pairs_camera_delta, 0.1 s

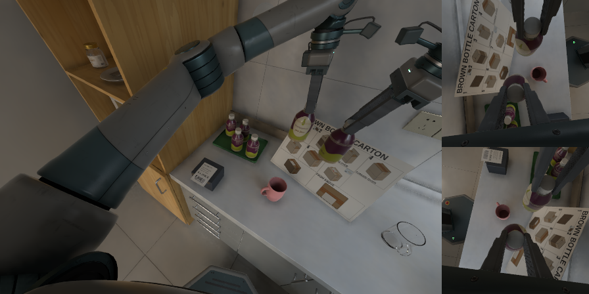R 365 -60 441, -26 54 80, 53 -61 58, 32. L 292 -133 511, 17 75 64, -53 61 -59, 32. Base. Head 12 46. Camera 698, 0 -69 -72

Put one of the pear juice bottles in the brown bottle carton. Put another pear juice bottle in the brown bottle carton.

R: position x=+3 y=+0 z=-2 rotation rx=+0.2 ry=-0.1 rz=+0.2 grip=-11 | L: position x=+2 y=+0 z=-2 rotation rx=+0.1 ry=-0.1 rz=+0.1 grip=-10 | base forward=+0 left=-10 turn_left=-2.7 | head pan=-0.1 tilt=+0.0
